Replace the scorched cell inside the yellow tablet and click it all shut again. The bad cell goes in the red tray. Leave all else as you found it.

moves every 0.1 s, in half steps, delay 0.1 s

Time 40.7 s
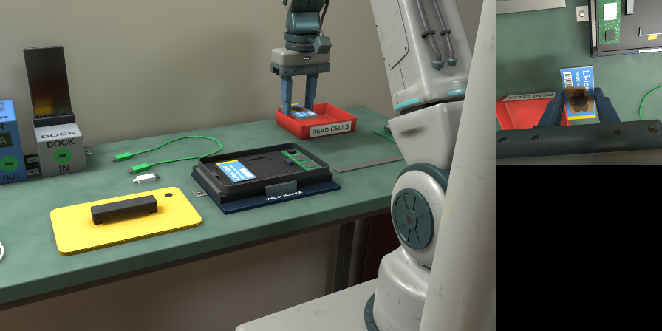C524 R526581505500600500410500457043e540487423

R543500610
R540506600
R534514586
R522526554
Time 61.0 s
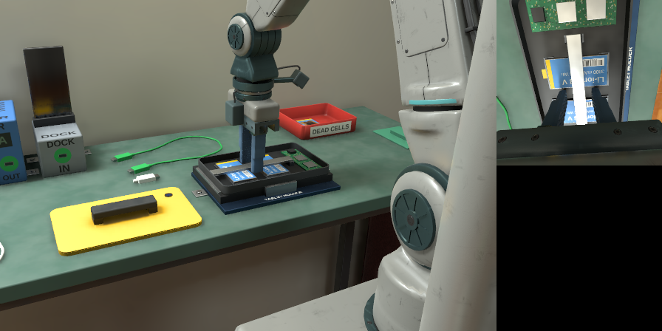C524 R501593458500600501544501410036e542477404

R492452493
R473440480
R445450462498500499512
R421476446
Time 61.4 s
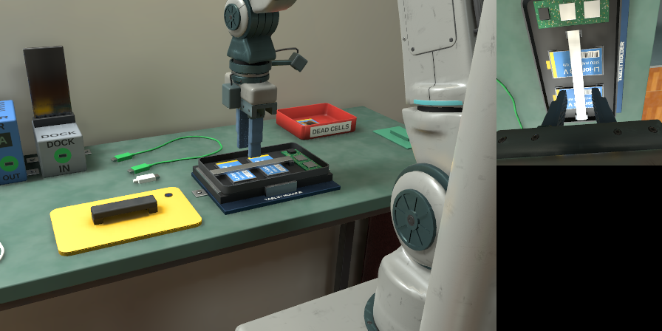C524 R499583457500600501544501410036e543475398

R407498437
R402504433
R402502433
R402502433
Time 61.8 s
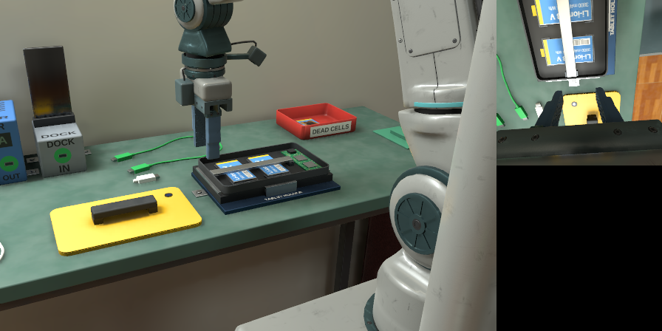C524 R479580444500600500544500410048e538475397

R406502436
R412502441
R428502450e457512496
R451502464e468508495
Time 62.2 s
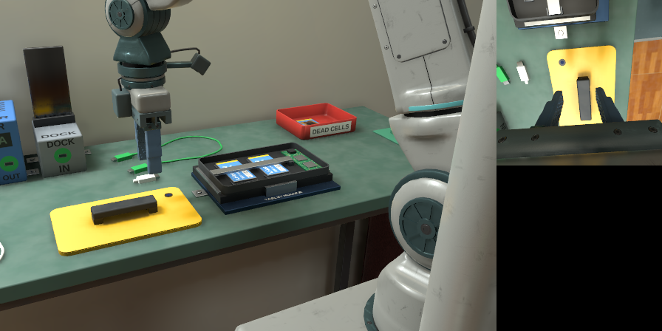C524 R459581430500600500543500410048e528478398

R471500480
R489500494
hold
hold
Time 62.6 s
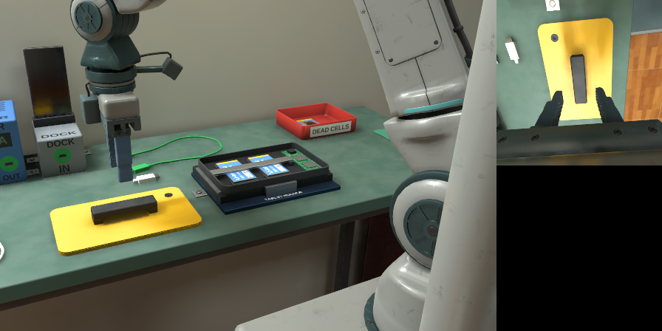C524 R451581425500600500544500410048e524479398

hold
hold
R500518500
R500536500
R500552500
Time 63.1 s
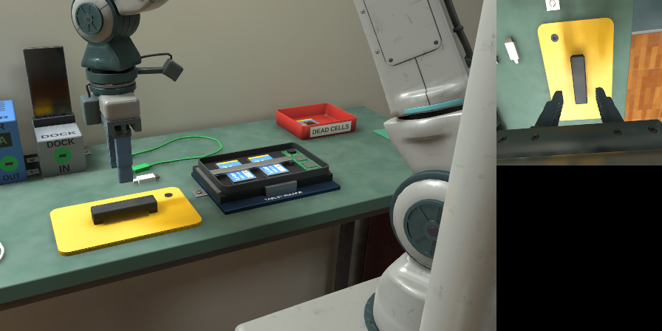C524 R452582425500600500544500410048e523480398

R500556500
R500550500
R500540500
R501530498
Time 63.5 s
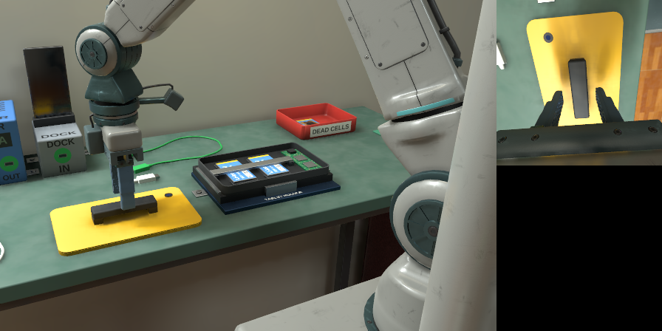C524 R451594425500600500544500410048e519483402

R500518500
R500508500
hold
hold
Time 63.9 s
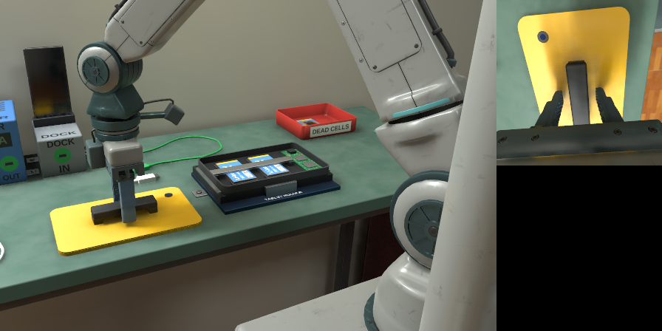C524 R451598425500600500544500410048e517484403

R502500501500500500460
R502500501500500500460
R500500500500500500470
hold
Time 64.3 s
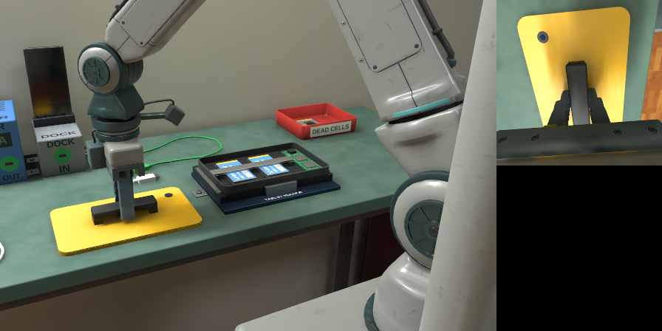C524 R452598425500600500544500410025e517484403

hold
hold
R500482500
R502460501
R504438501
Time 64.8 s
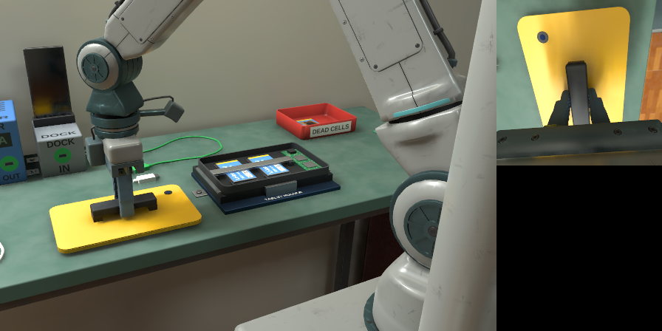C524 R452596425500600500544500410025e517484402

R508426507
R531432521
R559448539
R579472552
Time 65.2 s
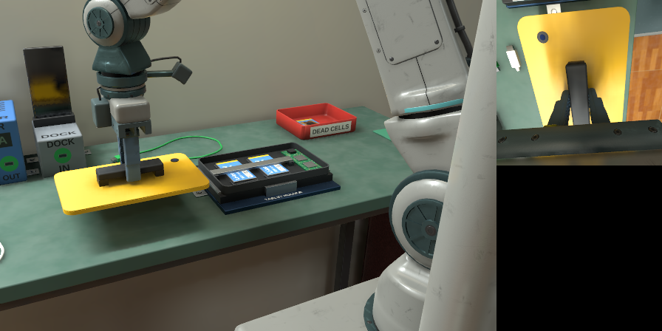C524 R456582428500600500544500410025e525479398

R589490560
R593500563
R593500563
R593500563
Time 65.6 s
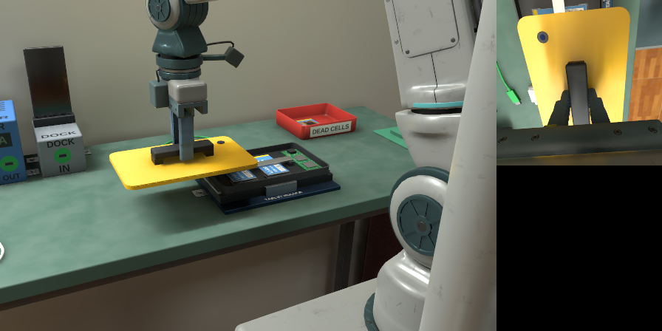C524 R476579441500600500544500410025e536475396

R593500561
R593500561
R589500560
R576514551
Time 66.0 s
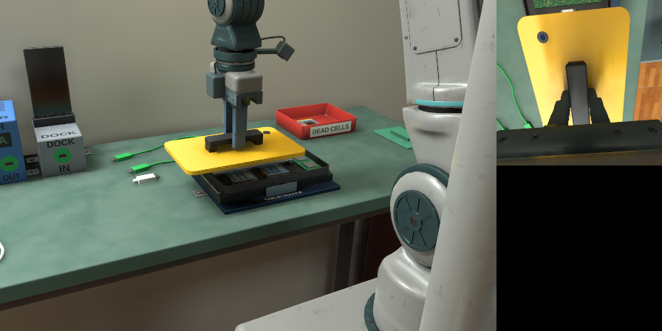C524 R496579454499600500544500410025e543474396

R555528538
R529534520
R510530508
R502518501
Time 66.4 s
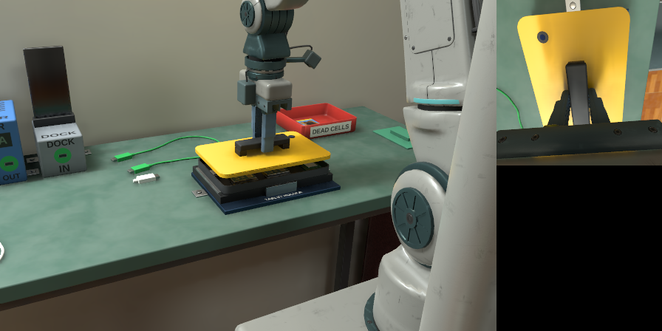C524 R506585461500600500544500410025e545475400

hold
hold
hold
R500504500
R502506501
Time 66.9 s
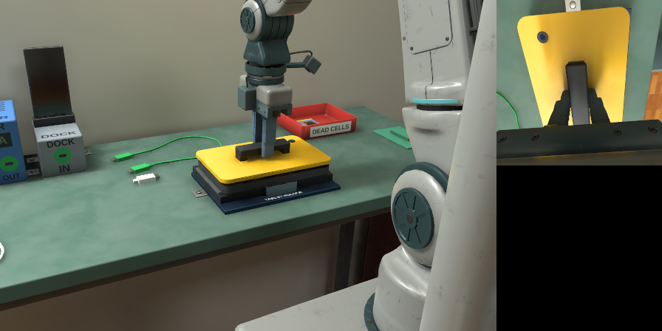C524 R506587461500600500544500410025e544475401

R502506501
R500504500
R500504500
R500504500
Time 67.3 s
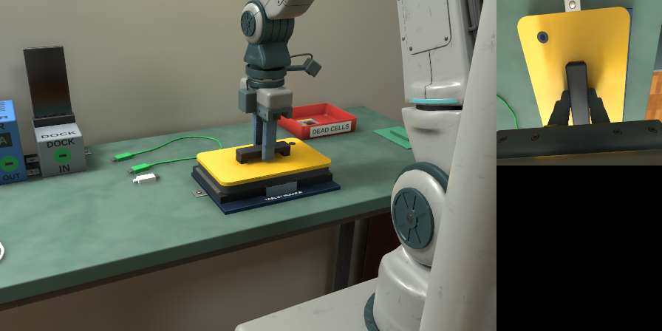C524 R507588461500600500544500410025e544475402

hold
R500502500
R500504500
R500504500
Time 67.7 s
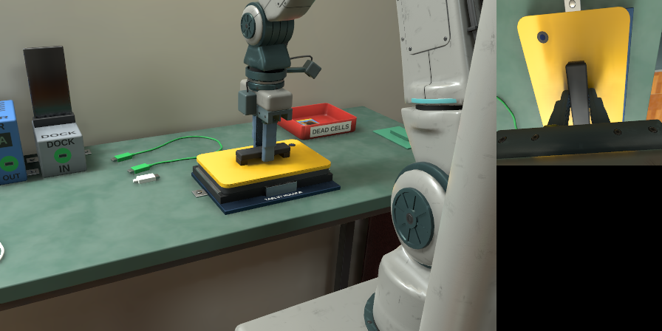C524 R507589461500600500544500410025e544476402

R500506500
R500510500
R500512500
R500516500
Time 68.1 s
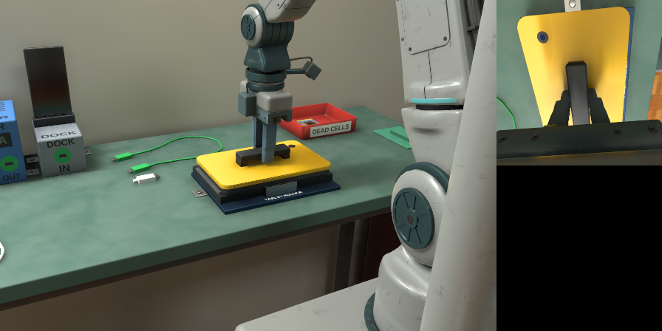C524 R507590461500600500544500410025e544476403

R500522500
R500526500
R500528500
R500532500
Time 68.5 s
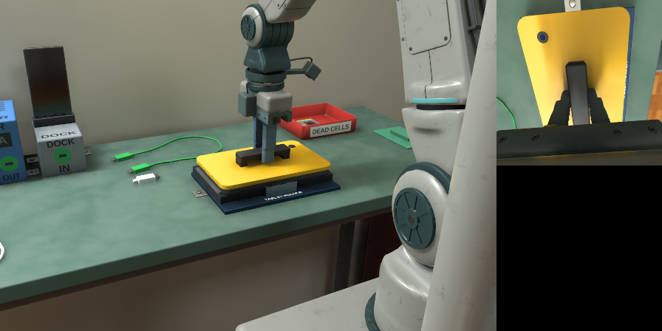C524 R507590461500600500544500410025e543476403

hold
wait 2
R500518500
R500506500
R500500500
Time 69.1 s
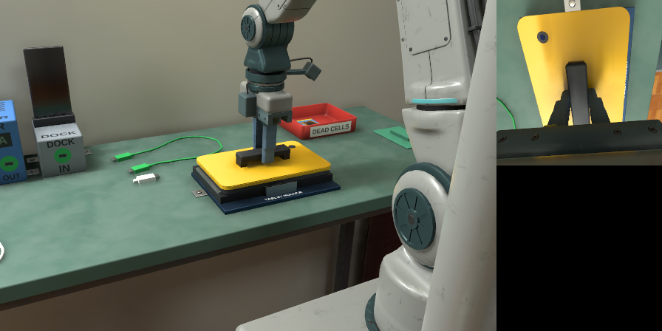C524 R507590461500600500544500410025e543476403

R500498500
hold
hold
R500498500500500500523
hold
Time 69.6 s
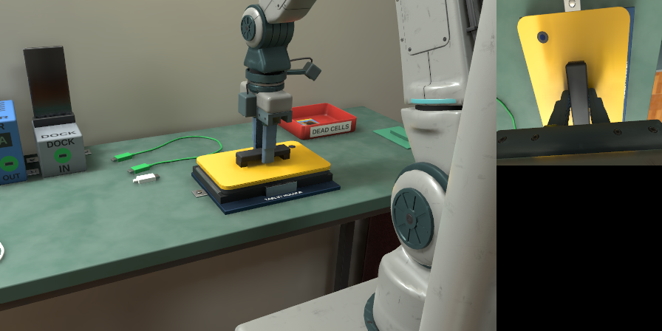C524 R507590461500600500544500410025e544476403

hold
hold
R500490500
R500468500
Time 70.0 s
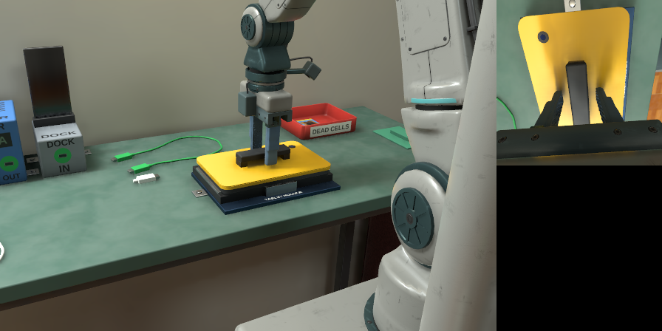C524 R507589461500600500544500410048e544476403

R501442498
R504420493
R510410482
R520412467
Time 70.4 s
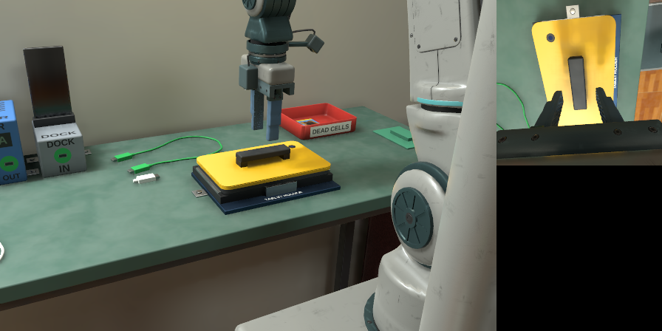C524 R507575460500600500543500410048e546473396

R521428463500500500540
R519450469501500498540
R513474479499500497540
R506492489498500499522
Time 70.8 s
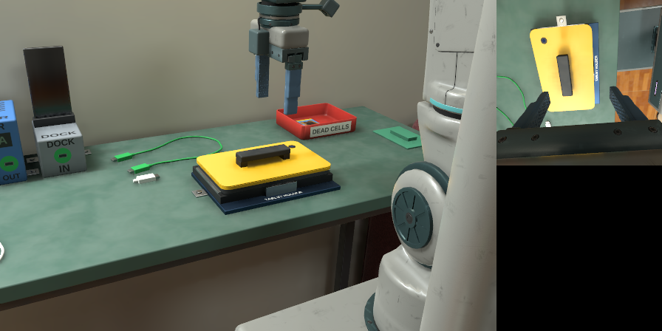C524 R511561453500600501544501410090e551470382

R501500498
hold
hold
hold
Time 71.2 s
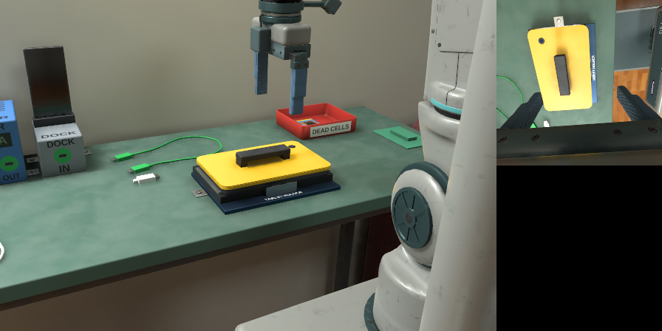C524 R511561452500600500544500410110e552470380

hold
hold
hold
hold
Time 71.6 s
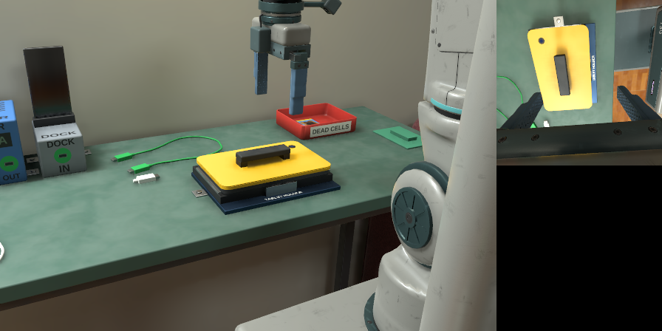C524 R511561452500600500544500410110e552470381

done
